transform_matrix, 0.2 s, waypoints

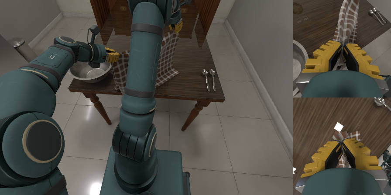R -82 -785 1041, -30 -27 -92, -66 75 -1, 0. L 202 -532 1042, -55 -64 -54, -76 65 1, 1. Head -85 56. Camera 16 -71 1406, 5 -56 -83, -100 -9 0
right matrix: -0.687 -0.663 -0.298 -0.082 -0.605 0.749 -0.271 -0.785 0.403 -0.006 -0.915 1.041; gripper: 0.000
left matrix: -0.347 -0.760 -0.550 0.202 -0.414 0.650 -0.637 -0.532 0.841 0.007 -0.541 1.042; gripper: 0.001
head: -1.485 0.978

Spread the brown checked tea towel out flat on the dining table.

right matrix: -0.749 -0.587 -0.307 -0.097 -0.541 0.810 -0.228 -0.740 0.382 -0.005 -0.924 1.062
left matrix: -0.355 -0.736 -0.576 0.211 -0.389 0.677 -0.625 -0.516 0.850 0.002 -0.527 1.062
head: -1.482 0.976
